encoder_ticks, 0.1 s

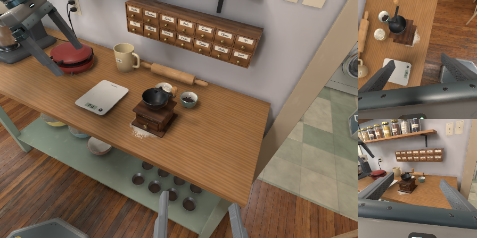R joints 72 67 -74 101 -14 36 -71, 654 -222 1220, 35 93 -7, 90 -36 -24, 128. L joints -5 120 26 140 -74 60 36, 442 311 1241, 42 -12 -90, -43 -90 -7, 128. Torso joints 782. Camera 536 -337 1606, 29 62 -72, 94 -34 8
2862,2806,1204,3197,1887,2461,1242,128,1992,3417,2347,3645,1204,2726,2456,128,782

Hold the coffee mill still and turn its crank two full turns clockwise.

2931,2812,1111,3197,1952,2453,1187,128,1991,3419,2348,3644,1205,2725,2456,128,782
